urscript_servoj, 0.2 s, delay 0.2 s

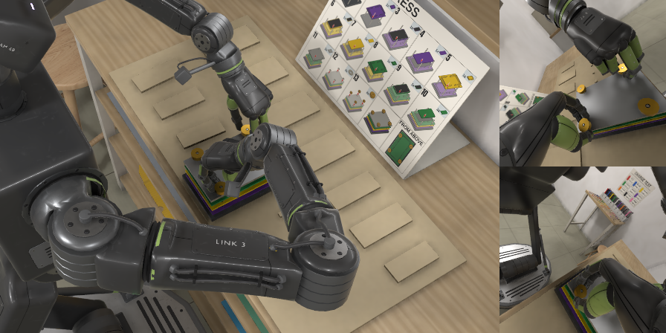R joints 82 38 -103 111 109 -51 -57, 332 -48 91, -1 0 -100, -45 90 0, 19, tips 15 30 124, 25 64 125, 5 64 125, -10 42 56, -22 42 51. L joints 78 39 -97 102 87 -42 -15, 451 52 91, 0 0 -100, -27 96 0, 20, tips 17 -29 124, 24 -64 125, 6 -65 125, -10 -42 56, -22 -42 51. Torso joints 448. Base. Camera 3 -709 1191, 30 50 -81, 85 -52 0
servoj([1.4323, 0.6711, -1.8054, 1.9309, 1.9009, -0.8832, -0.9909]) # right
rq_move(203) # right
set_thumb([0.015, 0.030, 0.124]) # right
set_index([0.025, 0.064, 0.125]) # right
set_middle([0.005, 0.064, 0.125]) # right
set_ring([-0.010, 0.042, 0.056]) # right
set_little([-0.022, 0.042, 0.051]) # right
servoj([1.3690, 0.6845, -1.6913, 1.7721, 1.5222, -0.7318, -0.2644]) # left
rq_move(201) # left
set_thumb([0.017, -0.029, 0.124]) # left
set_index([0.024, -0.064, 0.125]) # left
set_middle([0.006, -0.065, 0.125]) # left
set_ring([-0.010, -0.042, 0.056]) # left
set_little([-0.022, -0.042, 0.051]) # left
set_torso([0.448])
set_base([0.000, 0.000, 0.0000])

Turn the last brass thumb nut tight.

servoj([1.4221, 0.6579, -1.7917, 1.9087, 1.9287, -0.9265, -1.0666]) # right
rq_move(169) # right
set_thumb([0.015, 0.024, 0.124]) # right
set_index([0.024, 0.070, 0.125]) # right
set_middle([0.006, 0.071, 0.125]) # right
set_ring([-0.010, 0.041, 0.062]) # right
set_little([-0.021, 0.040, 0.056]) # right
servoj([1.3699, 0.6840, -1.6905, 1.7735, 1.5214, -0.7335, -0.2622]) # left
rq_move(173) # left
set_thumb([0.015, -0.023, 0.124]) # left
set_index([0.023, -0.069, 0.125]) # left
set_middle([0.006, -0.069, 0.125]) # left
set_ring([-0.010, -0.041, 0.062]) # left
set_little([-0.022, -0.040, 0.055]) # left
set_base([0.000, 0.000, 0.0001])
